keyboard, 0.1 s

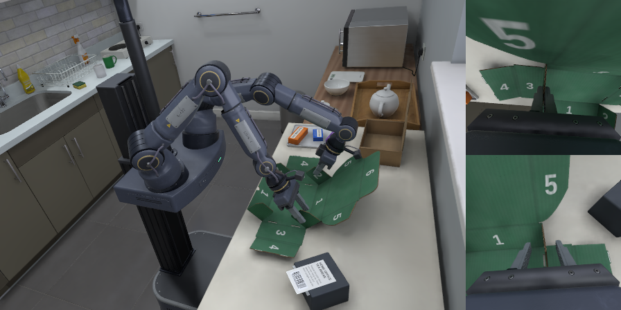R 121 825 842, 49 85 -19, -37 0 -93, 50. L 212 826 1063, -43 89 17, -36 0 -93, 2. Base. Camera 899, -8 55 83, 99 14 0

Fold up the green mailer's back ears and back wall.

R> a1 r2 w1 q2 j1 L> a2 f1 w1 k1 l2 x2
